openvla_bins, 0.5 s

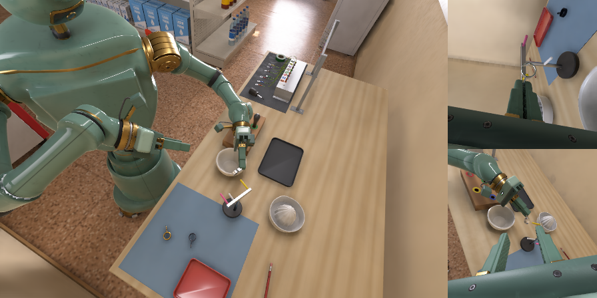R -115 -10 533, 76 15 63, 59 21 -78, 42. L 62 56 675, -1 92 -39, -4 39 92, 2. Camera 1528, 7 -56 -83

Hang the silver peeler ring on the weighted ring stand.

128 128 128 128 128 128 98 144 151 123 128 128 128 0
